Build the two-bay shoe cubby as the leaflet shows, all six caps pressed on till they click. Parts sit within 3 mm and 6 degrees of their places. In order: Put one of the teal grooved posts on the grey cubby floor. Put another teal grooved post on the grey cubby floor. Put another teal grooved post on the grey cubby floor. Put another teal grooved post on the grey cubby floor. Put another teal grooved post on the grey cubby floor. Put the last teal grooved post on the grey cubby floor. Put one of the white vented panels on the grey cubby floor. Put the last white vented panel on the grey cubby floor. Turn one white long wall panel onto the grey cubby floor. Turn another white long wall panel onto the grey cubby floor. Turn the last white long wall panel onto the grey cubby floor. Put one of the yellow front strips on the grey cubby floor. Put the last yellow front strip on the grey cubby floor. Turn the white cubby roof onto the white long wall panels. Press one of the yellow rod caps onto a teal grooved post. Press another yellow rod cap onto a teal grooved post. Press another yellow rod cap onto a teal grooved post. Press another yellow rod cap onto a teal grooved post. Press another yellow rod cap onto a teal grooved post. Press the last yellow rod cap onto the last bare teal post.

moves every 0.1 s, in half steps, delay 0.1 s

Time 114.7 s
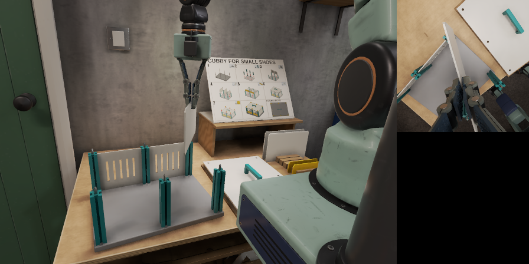C519 R490533420501600501600499496003e556429372

R407490449500470503500
R408492446500470503500
R409492448498472501500
R409496448498474501500e453524518
R409498448501476502500e450526517
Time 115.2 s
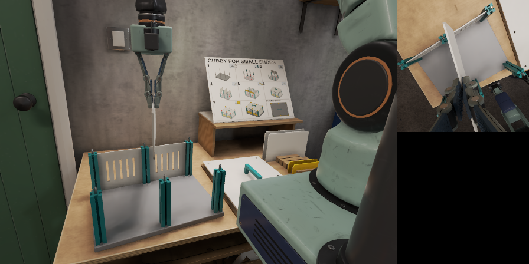C519 R467531408500600500598500521003e543433376

R408500446501478502500
R408502446498478501500
R410508449498480501500
R415510453501484502500
R434510463501488502500
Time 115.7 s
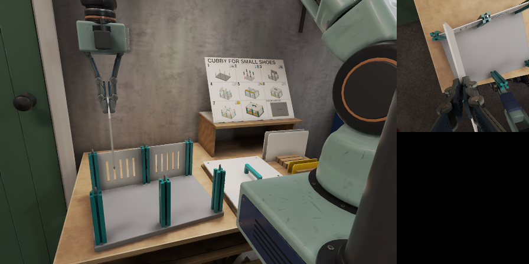C519 R440533393500600501592499540003e525442378

R456510474500492503500
R477506488500496503500
hold
hold
hold
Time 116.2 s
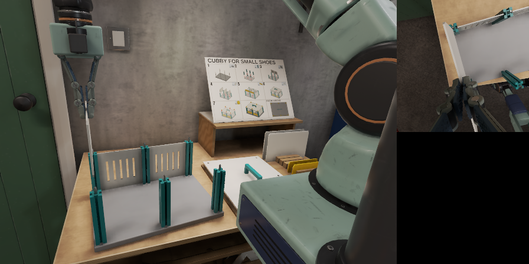C519 R436534390499600501591500542003e521444377

hold
R502508499
R502518499
R500524500
R498522501e497512513
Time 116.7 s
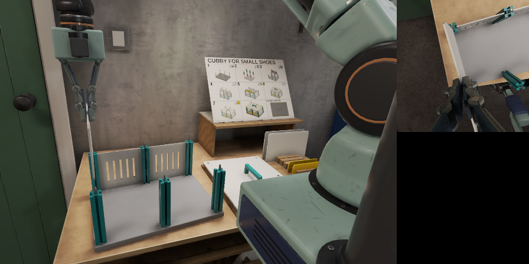C519 R436537390499600500590500543003e520445378

R500522500e497510513
R501522502
R502524499
R499524498
R500528500
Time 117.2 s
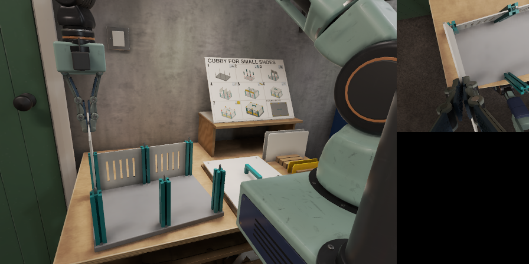C519 R436544390499600500591500543003e519447380

R500536500
R500550500
R500564500
R500572500
R500574500
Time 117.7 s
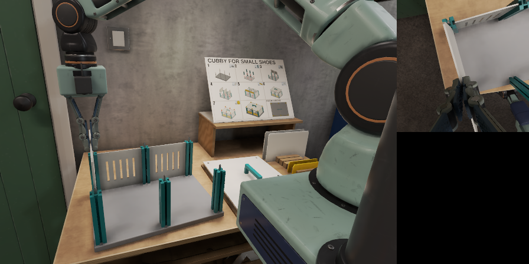C519 R436559390500600500591500542003e516452382

R500570500e483534517
R500564500
R500550500
R500536500
R500518500
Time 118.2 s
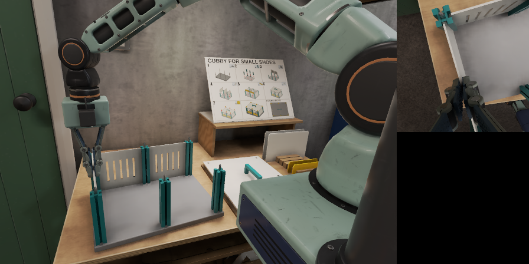C519 R436574390499600500590500543003e511460385

hold
hold
R500502500500500500510
R500502500500500500508
hold
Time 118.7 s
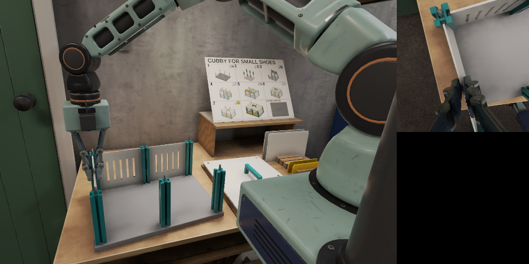C519 R436575390499600500590500543014e511460385

hold
R500486500
R500460500
R515444509500504500500
R544446526500508500500
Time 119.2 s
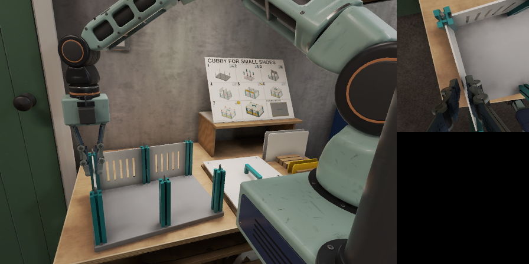C519 R437568391499600501591500542014e514456384

R569460544502512499500
R585476554502516499500e566462511
R589488556502520499500e566468511
R592492559503522497500e562470504
R592494557503524497500
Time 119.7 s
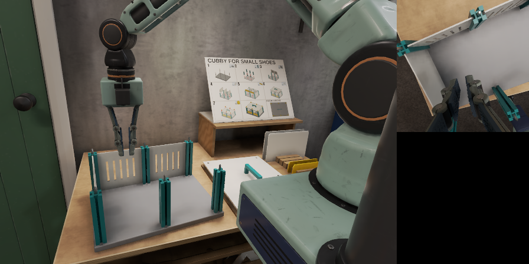C519 R459561405500600503596499527014e531445386

R593496558502526496500
R592496559502526496500
R592498559503528497500
R592498557505530496500
R592498557505530496500e542486497
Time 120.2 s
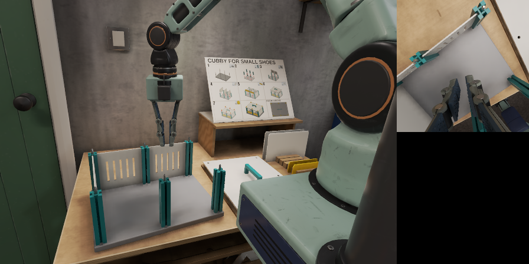C519 R485560420503600505600497501014e545438383

R592500559505532496500e543490499
R592500559503532497500
R592500557504532499500
R592500557506534498500
R593502558505534496500
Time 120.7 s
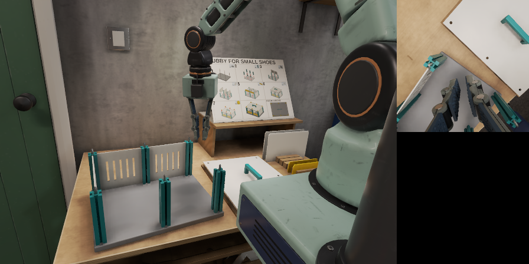C519 R511560436506600508595496470014e555436383

R592502559505534496500e528504509
R595502560505534496500e530506512
R593502558506534498500e527508511
R591504558506534498500
R593504558505534496500
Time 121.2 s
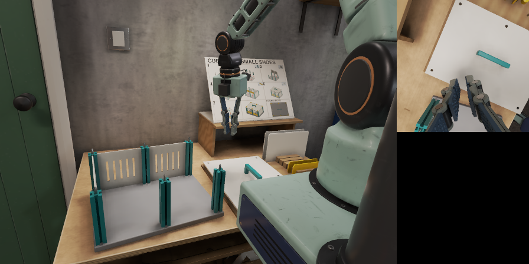C519 R536561452511599509581496441014e563438386

R592504557505532496500
R591504558506530498500
R593506558506530498500e529524523
R593506558506530498500e531528526
R592506557503528497500
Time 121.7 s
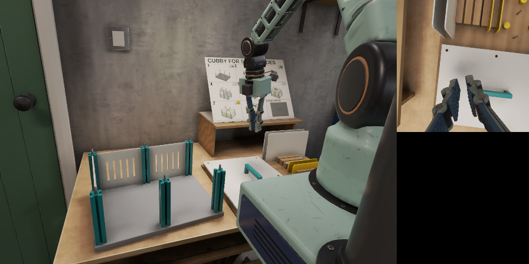C519 R564562469516598508557498418014e570444392

R593506558503526497500
R591508558504524499500
R593508558506524498500
R589510556506520498500
R589512556503518497500e532556530
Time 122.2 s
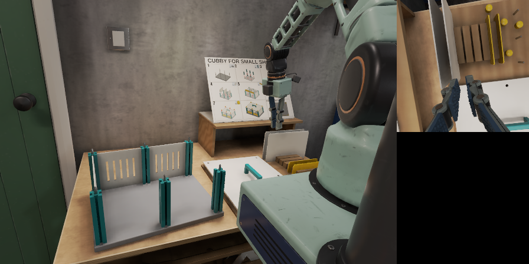C519 R590564485519598507538500408014e577456400

R579512549503516497500e530556527
R559510537503510497500
R533504522503504497500
R515502509502502499500
R504500502
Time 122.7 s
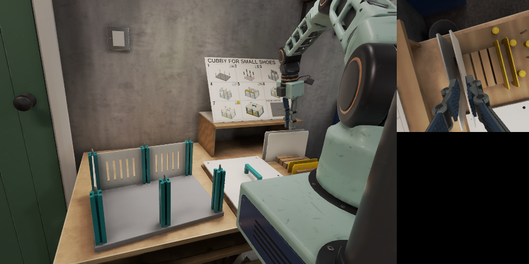C519 R601566491520598507532500405014e582466405

hold
hold
R500518500
R500538500
R500548500
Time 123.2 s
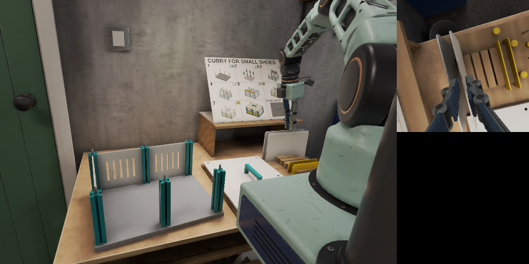C519 R601570491520598507532500405014e582468406

R500542500
R499522498
R499508498
hold
R500500500500500500486
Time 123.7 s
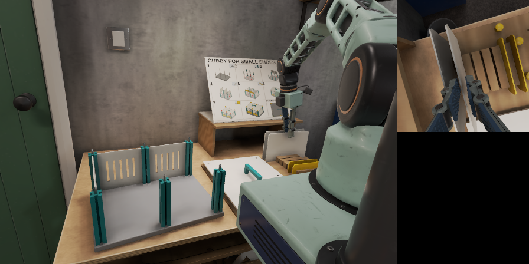C519 R601576491520598507532500405014e582470407

hold
hold
hold
hold
hold
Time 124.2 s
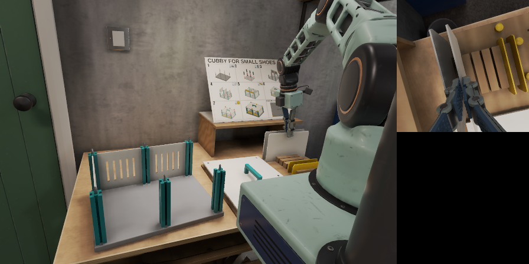C519 R601576491520598507532500405003e582470407

R500496500
R498474501
R496448498
R479432486502496499500
R458432470500490500500
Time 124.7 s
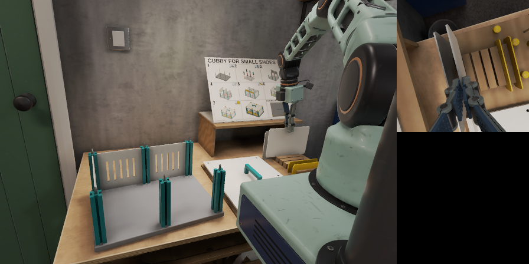C519 R599567490520598508533501406003e581464404

R436440456500484500500
R422452448498480501500e481428454
R415460443498476501500e481434454
R416464444497472500500e478442454
R415468443497470500500e478448454
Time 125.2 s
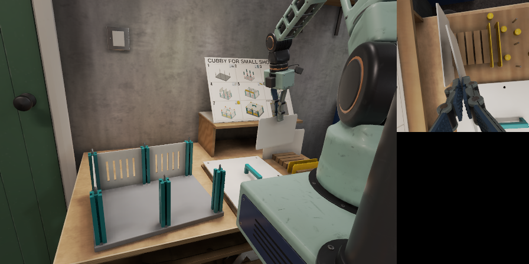C519 R576553475518597513554501416003e575444391

R415468443498468501500
R414470441498466501500
R415472443498466501500
R418474446498464501500
R419474445497462500500
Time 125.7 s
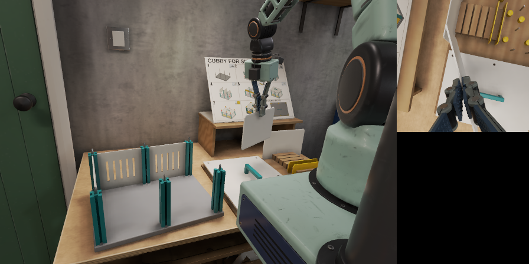C519 R555546461514598517576501435003e569432378

R420474446499464498500
R422476448500464500500
R423478449498464501500e494482467
R424480448498464501500
R424482448498464501500
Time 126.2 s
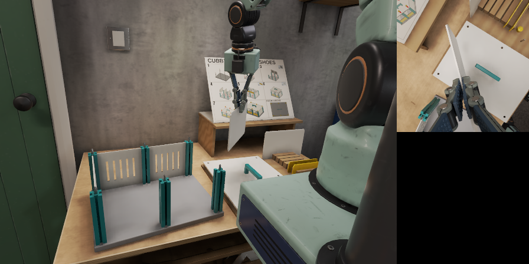C519 R534540447508597521594500465003e565426367

R422482448498464501500
R419482447498464501500
R419482445498464501500
R419484445500464500500
R415484443500464500500
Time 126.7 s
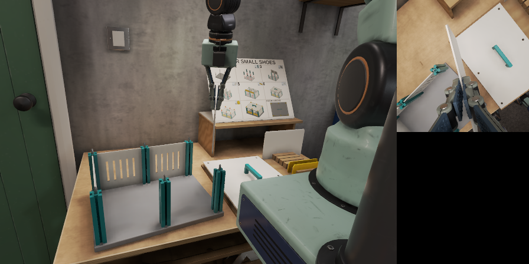C519 R512535432500598522600500499003e560422359

R411486441498464501500e489498493
R412488440497466500500
R414492441498468501500
R411494441498470501500
R414496441500474500500
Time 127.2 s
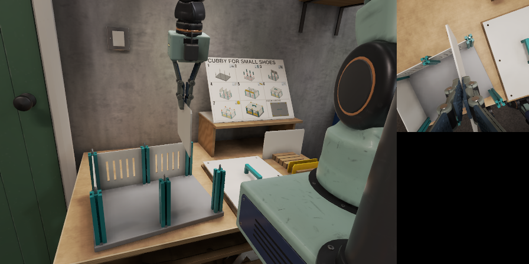C519 R487532416494598520595500530003e555422359

R420502446500478500500
R435504455498484501500
R454504468500490503500
R476504483500494503500
hold
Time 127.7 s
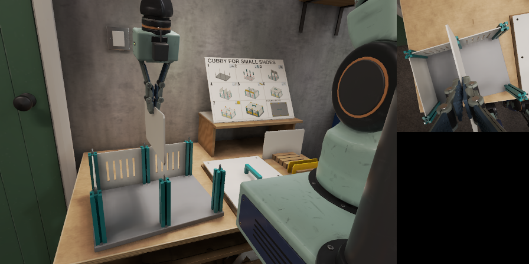C519 R472533405491598520591500542003e549424361

hold
hold
hold
hold
R500510500e502504512
R502520499
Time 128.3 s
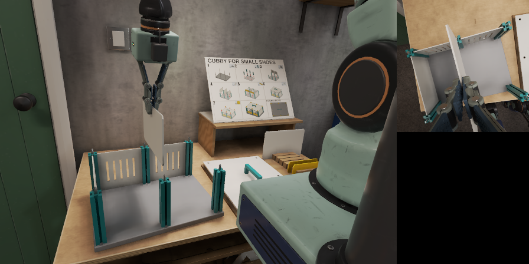C519 R472535405490598519590500543003e550424362

R502526499
R500524500
R500524500
R500526500
R500528500
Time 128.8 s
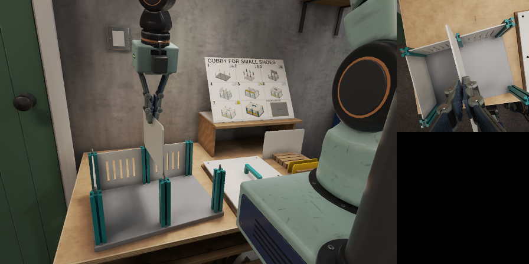C519 R472541405490598519590500543003e548426366

R500532500
R500544500
R500558500
R500572500
R500582500
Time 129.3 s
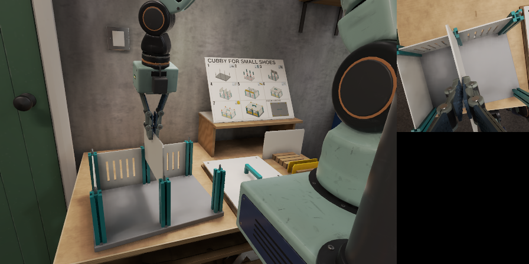C519 R472556405491598519590500543003e542431372

R500578500e466532535
R502572499
R502558499
R499542498
R500520500
